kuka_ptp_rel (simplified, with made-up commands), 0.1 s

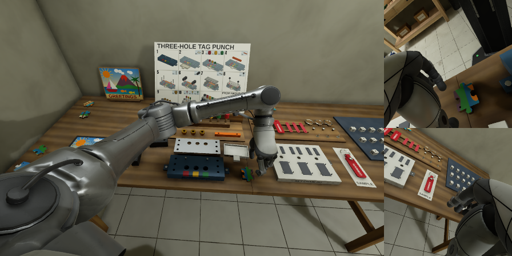R joints 49 116 -53 118 -79 42 -165, 479 -428 1049, 0 0 -100, 99 14 0, 104, tips 9 -10 133, 25 112 135, 7 113 135, -11 113 131. L joints 63 28 -50 91 105 -99 -75, 554 13 880, 0 0 -100, 85 53 0, 30, tips 14 -18 122, 16 -83 123, 7 -47 80, -11 -44 72. Torso joints 678. Base. Head 28 42. Camera 129 37 1384, 66 35 -67, 47 -88 0

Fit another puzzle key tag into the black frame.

L: PTP_REL {A1 -0.56, A2 -0.12, A3 -0.48, A4 0.37, A5 -0.44, A6 0.13, A7 -0.52}
